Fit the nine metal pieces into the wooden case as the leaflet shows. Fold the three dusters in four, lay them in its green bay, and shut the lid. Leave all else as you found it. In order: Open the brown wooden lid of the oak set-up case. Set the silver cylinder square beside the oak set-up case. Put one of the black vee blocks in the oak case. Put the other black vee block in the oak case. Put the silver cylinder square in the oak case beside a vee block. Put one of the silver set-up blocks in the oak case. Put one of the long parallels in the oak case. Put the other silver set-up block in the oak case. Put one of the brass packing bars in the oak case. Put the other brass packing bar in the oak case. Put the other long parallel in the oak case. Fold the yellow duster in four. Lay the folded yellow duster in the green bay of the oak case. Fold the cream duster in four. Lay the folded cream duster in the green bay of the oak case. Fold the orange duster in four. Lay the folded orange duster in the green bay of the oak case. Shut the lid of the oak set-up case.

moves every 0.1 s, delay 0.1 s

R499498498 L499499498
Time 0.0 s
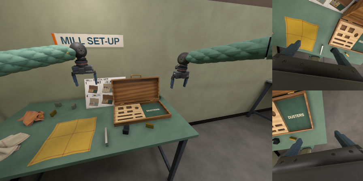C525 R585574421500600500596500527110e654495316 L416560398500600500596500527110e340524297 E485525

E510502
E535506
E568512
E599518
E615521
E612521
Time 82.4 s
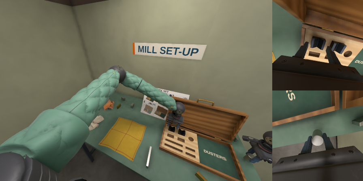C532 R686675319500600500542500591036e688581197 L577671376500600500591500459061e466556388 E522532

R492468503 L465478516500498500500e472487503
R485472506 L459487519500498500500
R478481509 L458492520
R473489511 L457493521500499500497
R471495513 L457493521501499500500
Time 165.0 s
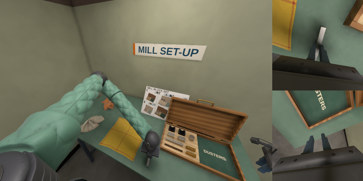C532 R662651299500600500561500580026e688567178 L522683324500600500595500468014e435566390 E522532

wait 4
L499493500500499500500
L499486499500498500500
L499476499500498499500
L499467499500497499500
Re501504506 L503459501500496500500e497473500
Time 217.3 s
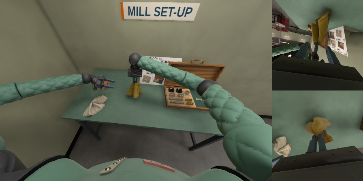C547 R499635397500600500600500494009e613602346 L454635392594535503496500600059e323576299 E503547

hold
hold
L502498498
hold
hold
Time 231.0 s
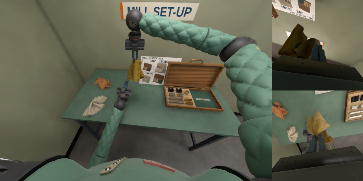C547 R499580392500600500600500495009e616546354 L481629399522466591403500523002e430688236 E503547

hold
hold
hold
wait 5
L499498499500502500500
R501499498 L499497499499504501500
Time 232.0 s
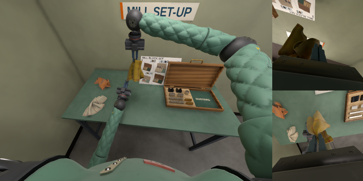C547 R499580392500600500600500495009e616546354 L481629399522466591403500524002e430688236 E503547

R503500498 L499496499498507501500
R504501498 L498496498498510502500
R505501498 L497496497497514503500e420479535
R506501497 L497494497497516503500e413470540
R507501497 L498493497496516503500e414462543
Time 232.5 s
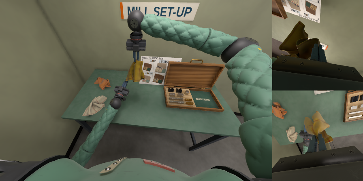C547 R501581392500600500600500495009e618547354 L481628399538470587408498540002e402682245 E503547

R508501497 L498493496496516504500e423458541
R509501497 L498494495496517504500e430454540
R509501497 L499494495496517503500
R509501497 L499494496496517503500
R509502497 L499494496496517504500
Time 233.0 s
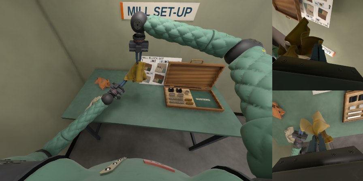C547 R505582391500600500600500495009e623548352 L480625397563479575423498564002e364662263 E503547

R509501497 L499493495497517504500
R508501497 L499492495496517504500
R508501497 L500493494496517503500
R508501497 L500492494496516504500
R509501497 L500492494496514506500
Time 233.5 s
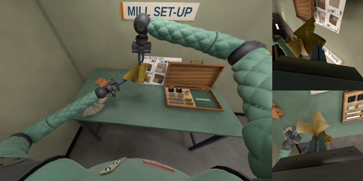C547 R509584390500600500600500495009e626549350 L479623395583488554445499584002e343637277 E503547

R509501497 L499490494496512509500
R508501497 L500490494497510510500e480444532
R507501497 L501490495497508510500e485449529
R506500497 L501490495497506511500e489452527
R506500498 L501490495498505511500
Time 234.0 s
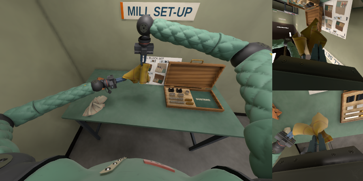C547 R512585389500600500600500495009e630550348 L479619393592504539461498592002e331609291 E503547

R506500498 L501489495498506510500
R506501497 L502490495497506510500e498461522
R506501497 L503489495497506511500e499462521
R507501497499501501500 L503488494497506512500e501464520
R507501497 L502487494497507513500e503471518
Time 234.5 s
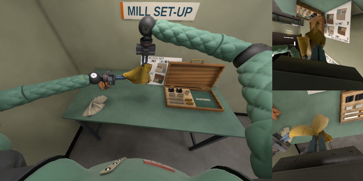C547 R515586388500600500600500495009e632550346 L479614391593523529471496596002e326585301 E503547

R508502497 L502486493497508514500e505477517
R508502496 L502486493496508515500e507481518
R508502496500499500500 L502486493496508515500e508481519
R508502497 L501485493496508515500e510482520
R508502497501498500500 L501485493496508515500e511480521
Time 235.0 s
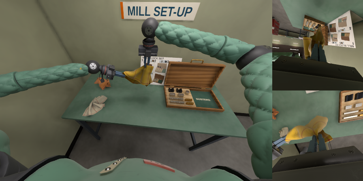C547 R518588387500600499600500495009e635552344 L479608388587547515485496599002e327571308 E503547

R508502496501497500500 L502485494497508515500
R507501496500497500500 L502485493497507515500
R508502496500498500500 L501483493498505515500
R508502496500498500500 L501481494499503516500
R507502495500497500500 L501482494500502517500
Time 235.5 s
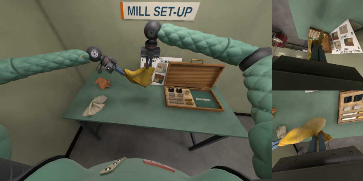C547 R522590386500600500600500499003e638553342 L479600385573569503497499600002e331560316 E503547

R507502495500497500500 L501481494500502518500
R507503496500497500500 L501481495500502517500
R507503496500497500500 L500480496500502517500
R507502496 L500481496501501517500e521475522
R508502495500498500500 L500480495501501517500e523473522
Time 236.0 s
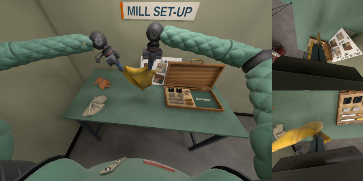C547 R525592385500600500600500505003e641554340 L478591383549587501500499600002e338547325 E503547

R508502495500497500500 L500480494500502517500e525472522
R507503495500497500500 L501480494500502517500
R507502496500497500500 L500479495500502518500
R507503496500498500500e502502498 L500479495500502517500
R506502496500498500500e503501498 L500481495500501515500
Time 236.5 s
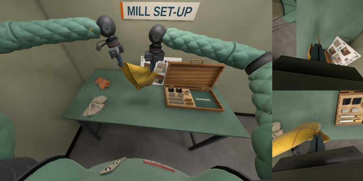C547 R528594383500600500600500509003e644555338 L478582381520598500503499600002e348532334 E503547

R506501496500498500500 L500483496500501514500
R505501497500498500500 L499488496500501511500
R503499498 L500487497500501508500
L500494497500501504500
hold
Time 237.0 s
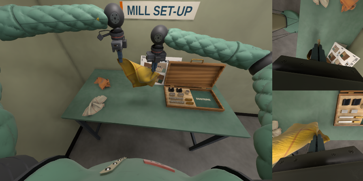C547 R530594382500600499599500512003e646554336 L477574380501600500505500600002e357522339 E503547

hold
hold
hold
hold
L501498498
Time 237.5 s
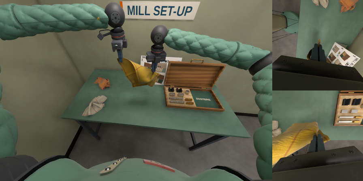C547 R530594382500600499599500512003e646554336 L477574380501600500505500600002e358521339 E503547

hold
hold
hold
hold
hold
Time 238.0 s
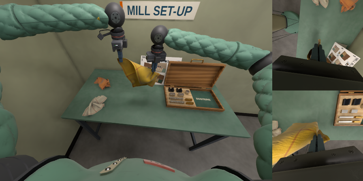C547 R530594382500600499599500512003e646554336 L478574380501600500505500600002e358521339 E503547

R500499499500500500537
hold
R501498498
R501498498
hold
